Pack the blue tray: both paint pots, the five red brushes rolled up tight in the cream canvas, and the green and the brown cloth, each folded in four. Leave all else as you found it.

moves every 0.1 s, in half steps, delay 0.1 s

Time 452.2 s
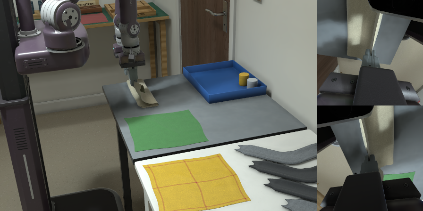C525 R466672660500600500596500528002e461545656 L456672694500600500404500473002e458545693

R484532495 L483532496
R488532497 L488534497
R492536497 L491536499
R494536498 L494536498
R494534498 L496534499
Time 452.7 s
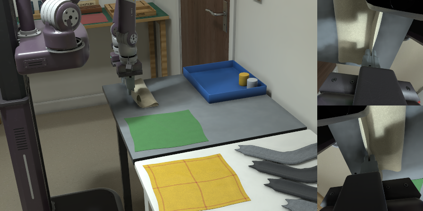C525 R463682660499600500596501528002e463554659 L454682693500600500404500473002e462555691

R496528499 L496530499
R497520498 L496522499
R497512498 L497512498
R498506499e438514438 L498504499
Re436508437
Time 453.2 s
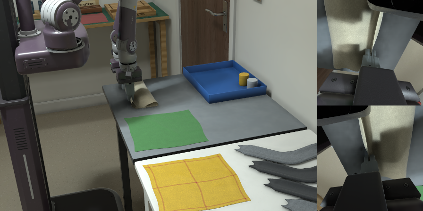C525 R463687660499600500596501528002e464559661 L453687693500600500404500473002e464561690

Re436506437
Re436506437
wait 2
R500500500 L500498500
R502500501 L502500501
R504500501499500497500 L504500501
R506502502 L506500502
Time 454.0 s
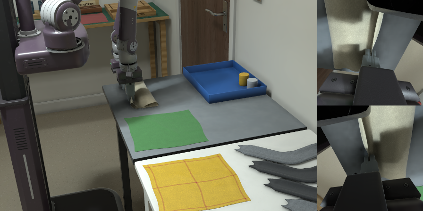C525 R464687660500600500596500528002e464559661 L454687693500600500404500473002e464561691

R508502503 L509500501
R509500504 L511500502
R511500502 L511500502
R511500502498502499500 L511498502
R511498502 L511498502
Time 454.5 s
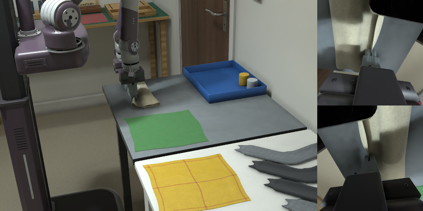C525 R466688661500600500596500527002e465560660 L457687694500600500404500473002e464560692

R509498504 L512498503
R512498503 L511500505
R512498503 L509500504
R509498504 L509498501
R506500502 L509498501
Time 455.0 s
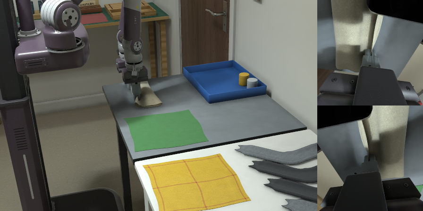C525 R470687662500600499596500527002e466560660 L460687695500600500404500473002e465560693

R504500501 L506498502
hold
R502498501 L500498500
R500498500
hold
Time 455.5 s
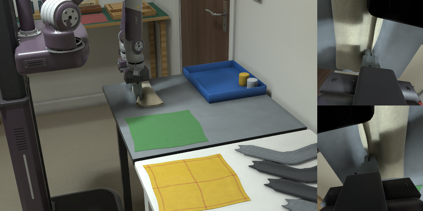C525 R471687662501600500596500527002e467560660 L461687695500600500404500473002e465560694

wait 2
R498496499 L498496499
R498492499 L498494499
R498486499 L498488499
R498482499 L497482501502500501500
R496476499502500501500 L496476499
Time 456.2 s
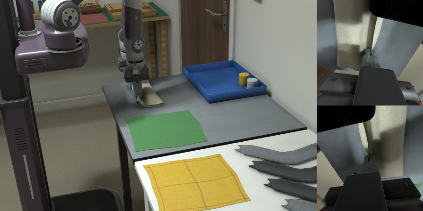C525 R471685662501600500596499527002e466558659 L461685695500600500404500473002e464558694

R496474499 L497474498
R497472498 L497472498
R497472498 L498472499
R497472498 L497474498
R496474499500498500500 L497474498
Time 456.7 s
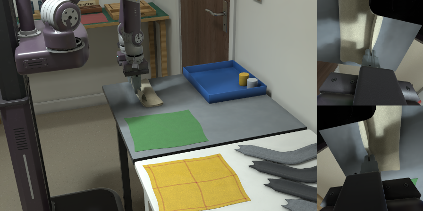C525 R470678662500600500596500527002e464551657 L460678695500600500404500473002e461551693

R496474499 L494474498
R494474498 L492474497
R491474496 L492474497
R491474496 L489474498
R488476497 L489474498
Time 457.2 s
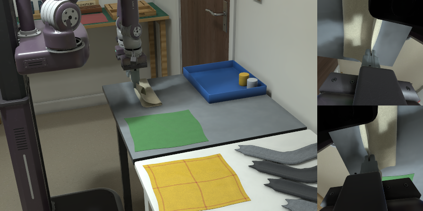C525 R469672661500600500596500528002e461545655 L459672694500600500404500473002e458544693

R488476497 L488476497
R488478497 L491478496
R492480497 L491480496
R494486498 L492486497
R496490499 L494490498
